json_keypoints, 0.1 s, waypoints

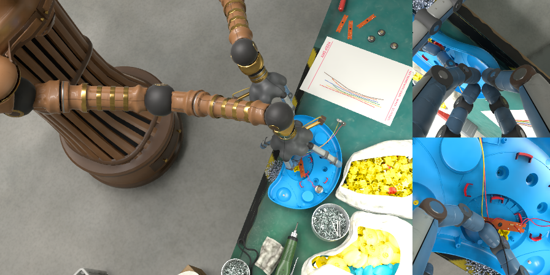R 941 -26 776, 26 -1 -97, 1 -100 1, 0, tips 0 -8 163, 131 0 169, 0 9 163, -131 0 169. L 856 71 820, 56 -25 -79, -79 13 -60, 10, tips 0 15 179, 15 0 179, 0 -15 179, -15 0 179. Camera 1021 -472 2180, -26 26 -93, 91 39 -15
{"right": {"points": [909.5, -25.2, 891.8, 940.7, -15.8, 775.8, 940.9, -35.8, 776.0], "thumb": [0.0, -8.5, 163.2], "index": [131.2, -0.3, 168.9], "middle": [-0.1, 9.0, 163.1], "ring": [-131.0, 0.2, 168.9]}, "left": {"points": [788.1, 100.8, 915.0, 843.8, 73.3, 811.2, 867.3, 69.3, 829.2], "thumb": [0.0, 14.8, 179.1], "index": [14.9, 0.4, 178.5], "middle": [0.0, -14.7, 178.8], "ring": [-14.8, -0.1, 178.9]}}

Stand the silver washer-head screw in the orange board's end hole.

{"right": {"points": [908.8, -24.4, 894.1, 939.8, -15.0, 778.2, 940.1, -35.0, 778.3], "thumb": [0.0, -5.9, 161.1], "index": [130.5, -0.3, 168.6], "middle": [0.5, 5.0, 160.1], "ring": [-130.7, 0.2, 169.3]}, "left": {"points": [788.8, 100.2, 914.9, 844.6, 72.7, 811.2, 868.0, 68.8, 829.1], "thumb": [0.0, 14.7, 179.0], "index": [15.2, 0.4, 178.7], "middle": [0.0, -14.7, 179.2], "ring": [-15.5, 0.3, 179.3]}}
